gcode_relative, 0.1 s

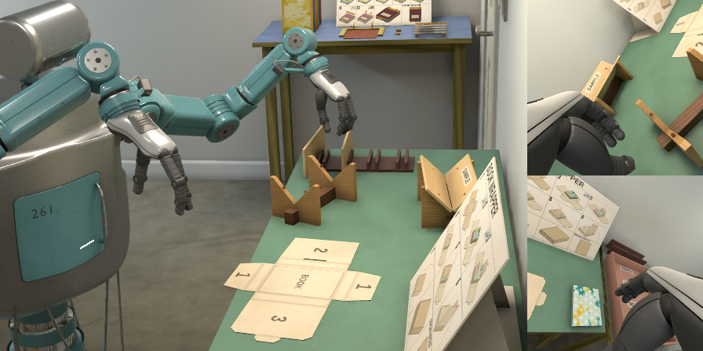R 585 -59 277, 0 0 -100, 100 0 0, 96, tips 15 -12 123, 21 106 124, 4 106 125. L 309 661 147, 1 -2 -100, -100 -8 -1, 24, tips 15 -28 125, 21 -66 125, 5 -67 125. Base. Camera 1635 -818 777, -68 64 -35, 70 71 -6

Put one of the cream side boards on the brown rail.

T2 G91 G1 X-10.4 Y17.8 Z-0.2 A0.0 B-0.1 C4.3 S23.5
